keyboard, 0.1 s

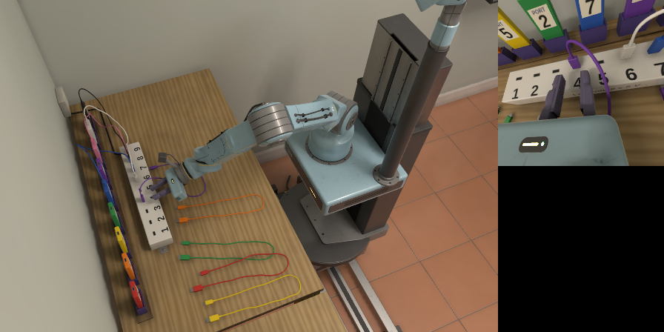R -290 1237 827, -87 35 -35, -37 1 93, 25. Base. Camera 1303, 0 80 60, 100 0 0

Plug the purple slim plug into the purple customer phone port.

> r9 w1 k2 e2 l1 x5
